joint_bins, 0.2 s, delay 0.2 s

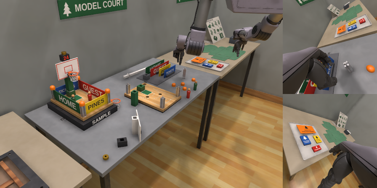R joints 25 -14 54 -20 -43 12, 618 -138 180, 0 0 -100, 100 0 0, 96, tips 15 -12 123, 26 105 124, 5 106 125, -16 106 122, -40 102 103. L joints -14 7 98 0 -47 9, 401 322 152, 0 1 -100, -99 -10 0, 37, tips 15 -21 124, 23 -73 125, 5 -73 125, -11 -40 66, -27 -38 60. Torso joints 718. Base. Camera -1214 376 753, 86 13 -49, 15 -99 1

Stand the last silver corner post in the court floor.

128 128 128 128 128 128 255 128 128 128 128 128 128 128 128 128 128 128 128 128 128 128 136 123 111 131 137 114 98 128 128 128 128 128 128 128 128 128 128 128 128 128 128 128 128 128 128 128
